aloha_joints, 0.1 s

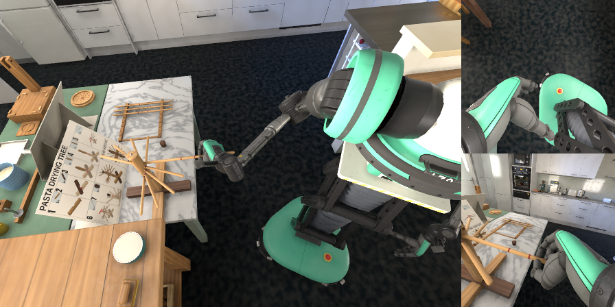R joints -39 18 34 122 -26 -102 131, 107 -609 1021, 10 -57 -82, -84 -49 24, 0, tips 18 34 106, 19 54 108, 7 44 68, -10 41 61, -22 40 55. L joints -45 12 9 70 69 -25 6, -1 282 657, -5 -69 -72, -48 -62 62, 96, tips 15 12 123, 21 -106 124, 4 -106 125, -13 -107 122, -28 -104 102. Torso joints 454. Base. Camera 440 -306 1718, -48 -24 -85, -40 91 -3
[-0.788, 0.204, 0.153, 1.224, 1.211, -0.445, 0.100, 1.00, 0.015, 0.012, 0.123, 0.021, -0.106, 0.124, 0.004, -0.106, 0.125, -0.013, -0.107, 0.122, -0.028, -0.104, 0.102, -0.686, 0.313, 0.593, 2.128, -0.453, -1.788, 2.292, 0.00, 0.018, 0.034, 0.106, 0.019, 0.054, 0.108, 0.007, 0.044, 0.068, -0.010, 0.041, 0.061, -0.022, 0.040, 0.055, 0.454, 0.000, 0.000, 0.000]

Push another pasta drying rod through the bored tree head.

[-0.788, 0.204, 0.153, 1.224, 1.212, -0.445, 0.099, 1.00, 0.015, 0.012, 0.123, 0.021, -0.106, 0.124, 0.004, -0.106, 0.125, -0.013, -0.107, 0.122, -0.028, -0.104, 0.102, -0.680, 0.318, 0.596, 2.121, -0.451, -1.787, 2.288, 0.00, 0.018, 0.035, 0.106, 0.019, 0.052, 0.107, 0.006, 0.044, 0.069, -0.010, 0.041, 0.061, -0.021, 0.040, 0.055, 0.454, 0.000, 0.000, 0.000]
